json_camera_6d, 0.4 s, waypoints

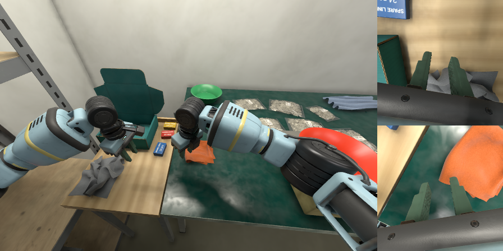R -10 107 545, -8 69 72, 74 -44 51, 30. L -218 110 519, 9 71 70, -32 69 -65, 27. Base. Head 5 42. Camera 518, 0 -74 -67
{"right": {"position": [-0.010, 0.107, 0.545], "rotation": [-0.671, -0.568, 0.476, 0.737, -0.444, 0.510], "gripper": 0.030}, "left": {"position": [-0.218, 0.110, 0.519], "rotation": [0.943, 0.161, -0.291, -0.319, 0.686, -0.654], "gripper": 0.027}, "base": [0.000, 0.000, 0.000], "head": [0.086, 0.734]}

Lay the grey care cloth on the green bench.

{"right": {"position": [-0.074, 0.147, 0.498], "rotation": [-0.900, -0.376, 0.220, 0.419, -0.611, 0.672], "gripper": 0.027}, "left": {"position": [-0.218, 0.107, 0.537], "rotation": [0.907, 0.224, -0.357, -0.416, 0.618, -0.667], "gripper": 0.027}, "base": [0.000, 0.000, 0.000], "head": [0.085, 0.734]}
